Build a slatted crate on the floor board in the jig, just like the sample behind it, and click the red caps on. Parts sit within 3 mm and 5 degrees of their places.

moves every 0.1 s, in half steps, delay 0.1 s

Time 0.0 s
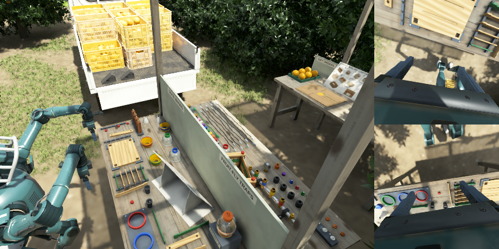C537 R362744460500600501453500588110e358703385 L336755565500600500547500412110e262714563

hold
R500496500 L500496500
R500488500e500488500 L500488500e500488500
R500474500e500474500 L500474500e500474500
R500464500e500462500 L500462500e500462500
R500454500e498458501 L500454500e500458500
R500448500e498456501 L500448500e502454499
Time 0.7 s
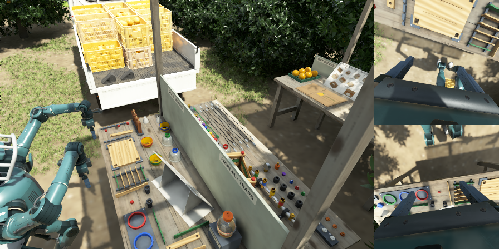C537 R362739460500600501453500588110e358698385 L336750565500600500547500412110e262709563

R500452500e498456501 L500452500e502456499
R500458500e500458500 L500456500e500458500
R500460500e500458500 L500460500e500458500
R500458500e500458500 L500458500e500458500
R500460500e500458500 L500460500e500458500
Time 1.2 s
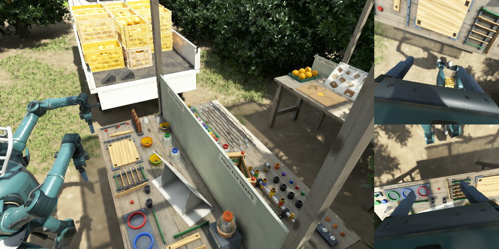C537 R362726460500600501453500588110e358686386 L336737565500600500547500412110e262697563

R500458500e500458500 L500460500e500458500
R500458500e500458500 L500460500e500458500
R500458500e500458500 L500458500e500458500
R500460500e500458500 L500458500e500458500
R500460500e500458500 L500458500e500458500
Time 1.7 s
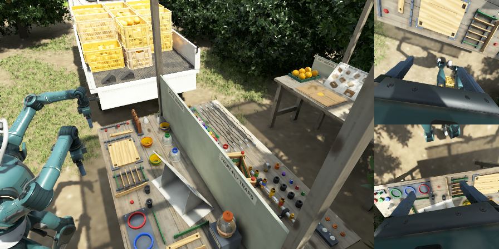C537 R362715460500600501453500588110e358675386 L336726565500600500547500412110e262686563

R500460500e500458500 L500460500e500458500
R500458500e500460500 L500458500e500460500
R500460500e500460500 L500460500e500460500
R500466500e502462499 L500466500e500462503
R500476500e503466497 L500478500e498466504
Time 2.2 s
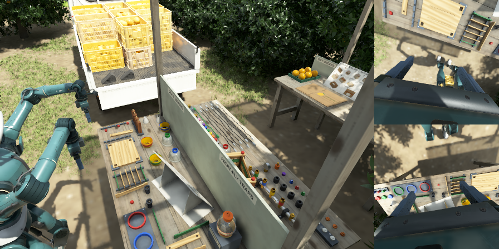C537 R362704460500600501453500588110e358664386 L336715565500600500547500412110e262675563

R500488500 L500490500
hold
hold
hold
hold
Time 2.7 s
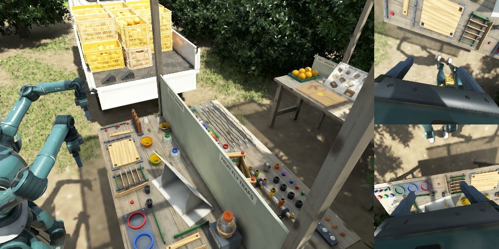C537 R362702460500600501453500588110e358660385 L336713565500600500547500412110e262671563

L500498500
B501501500
B504504500
B507509499
B511513498
B514516498
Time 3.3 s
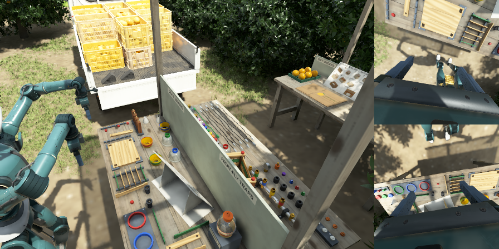C537 R362701463500600501453499588110e359660387 L337712568500600501547500412110e262671565

B517519498
B519523498
B522526497
B525529497
B527532496
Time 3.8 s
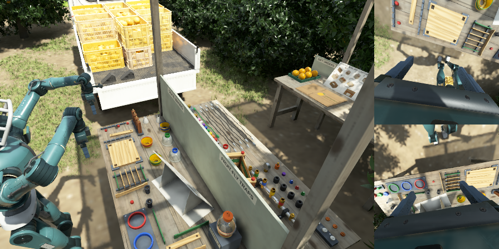C537 R365701475500600501454499589110e361660400 L341712580500600500546500411110e266671579

B529534496
B531535496
B532537496
B533539496
B534540495
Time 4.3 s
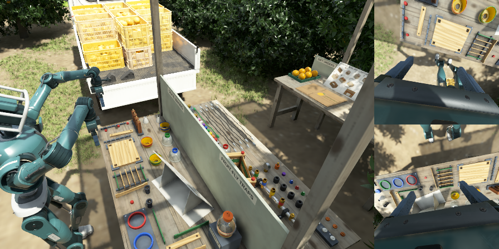C537 R372701499500600501456499590110e366660422 L349712604500600500545500410110e274671602

B534540495
B534540495
B534539496
B533539496
B532538496
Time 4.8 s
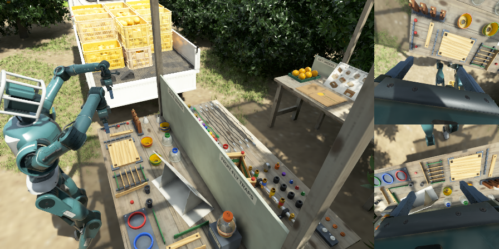C537 R379701524500600501457500590110e372660447 L358712630500600500543500410110e283671629

B531536496
B530534496
B528532496
B526530497
B524528497
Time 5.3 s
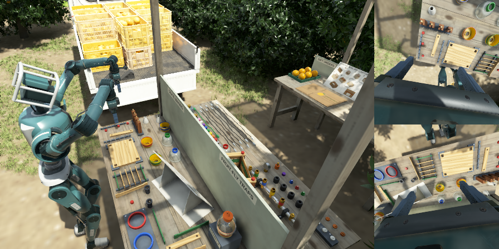C537 R385701544500600501458500591110e378660470 L365712650500600500542500409110e291671652

B521525497
B518521497
B515518498
B512514499
B509510499
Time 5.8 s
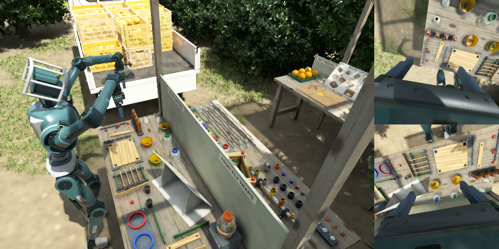C537 R390701560500600501459500591110e382660484 L371712666500600500541500409110e297671668

B505506499
hold
hold
hold
hold
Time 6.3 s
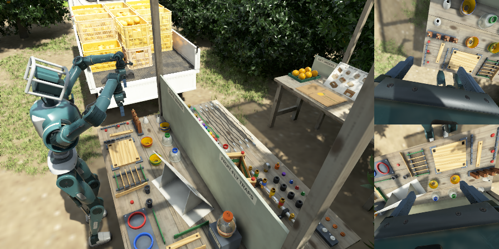C537 R391701562500600501459500591110e383660488 L372712668500600500541500409110e298671672

hold
hold
hold
L506514495500490500460
L512532490500478500460
L518554481500464500460
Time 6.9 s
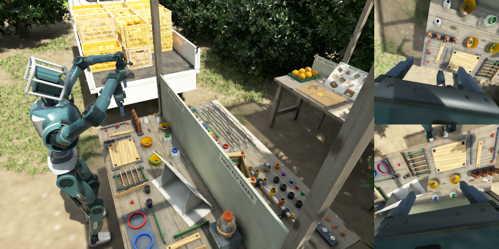C537 R391701562500600501459500591110e383660488 L373713668500600500543500410106e299671672

L524570476500452500460
L530588471500440500460
L535598467500434500465e536516493
L536604466500430500500e543518489
L538602464500428500500e546522486
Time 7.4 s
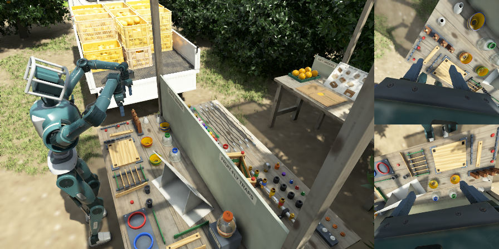C537 R391701562500600501459500591110e383660488 L380733662500600501578501438061e305676671

L536602466499428498500e551528485
L536602466499428498500
L536602466500428500500
L535598467500430500500e549552484
L532586470502438499500
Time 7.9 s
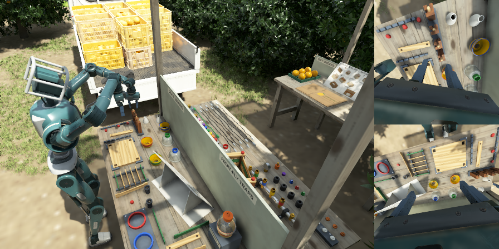C537 R391701562501600501459500591110e383660488 L389760653499600500600501498044e319683667

L527572476500448497500
L520552483499462498500
L512534490500476500500
L505516493500488500500
L502506499
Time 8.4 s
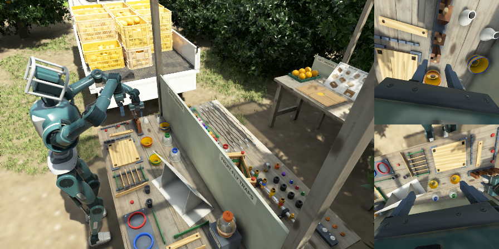C537 R391701562500600501459500591110e383660488 L395776647500600500593500537044e328693662

hold
hold
hold
L499512498
L497528500502500499500
L494544500
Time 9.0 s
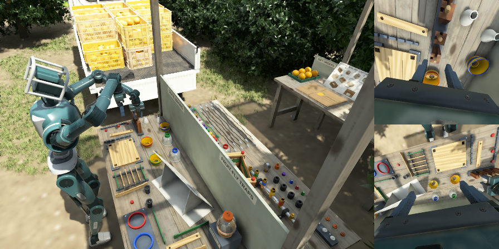C537 R391701562500600501459500591110e383660488 L396779647500600500591500540044e328694662

L494548500
L497548500
L498542501e504536502
L500540500e501534502
L498536501e501530502
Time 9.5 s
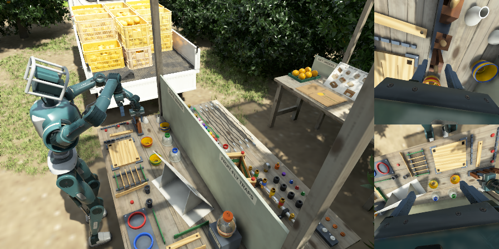C537 R391701562500600501459500591110e383660488 L395789647500600501591500540044e330701662

L500532500e503520497
L500528500
hold
L501504502
hold
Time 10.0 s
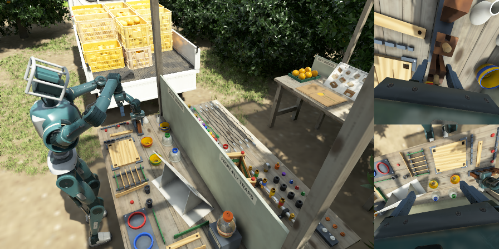C537 R391701562500600501459500591110e383660488 L394798647500600500591500540044e330706662

L500500500500500500460
L500500500500500500460
L500500500500500500461
hold
hold
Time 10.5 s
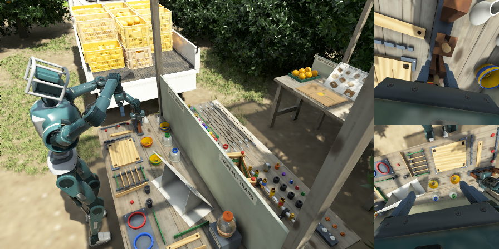C537 R391701562500600501459500591110e383660488 L395798647500600501591499540030e330706662

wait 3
L499482498
L501462492
L504448468
L504448441
L508446414
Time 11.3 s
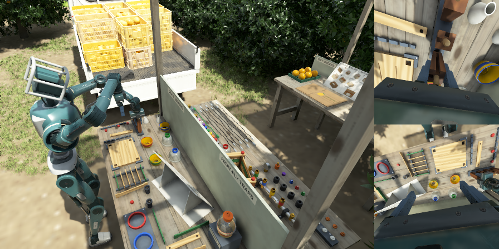C537 R391701562500600501459500591110e383660488 L395793646501600500591499540030e330702662

L510448396
L510458383
L510472380
L510484377e546488434
L512496376e546494425
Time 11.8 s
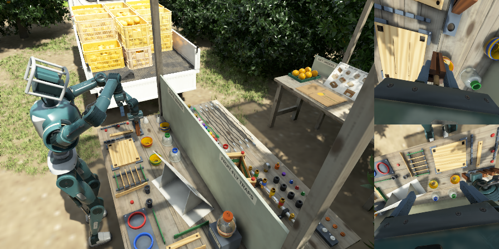C537 R391701562500600501459500591110e383660488 L397781620500600501591499540030e338695652

L512508376
L510518377
L510528383
L510536393
L508536411
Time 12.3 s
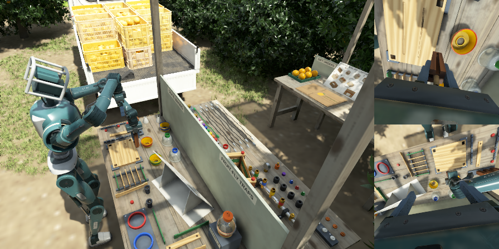C537 R391701562500600501459500591110e383660488 L400782588500600501591500541030e349698631

L506530431
L504522459
L501518480
L500510494
hold
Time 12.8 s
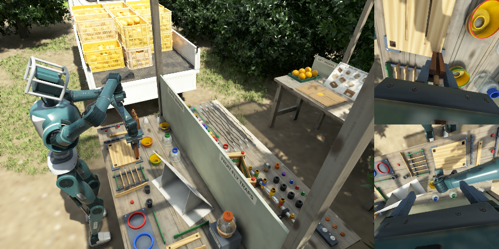C537 R391701562500600501459500591110e383660488 L402790569501600500591499540030e353705618

L500500500
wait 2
L499506498498500501500
L500512497
L500516497
L500516500
